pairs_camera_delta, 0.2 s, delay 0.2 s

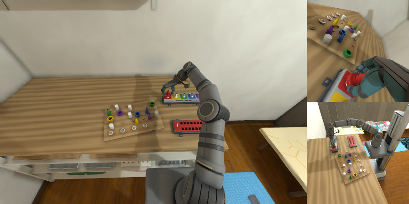R 98 -54 773, 0 70 71, -99 -7 7, 27, tips 13 19 104, 20 58 105, 6 59 105. Base. Camera 584, 0 -70 -72

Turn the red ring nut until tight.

position x=+0 y=+1 z=+0 rotation rx=-0.2 ry=+34.7 rz=+35.3 grip=-15 thumb thumb_x=+1 thumb_y=+17 thumb_z=-4 index index_x=-1 index_y=-7 index_z=-1 middle middle_x=-1 middle_y=-9 middle_z=-2 | base forward=+0 left=+0 turn_left=+0.0
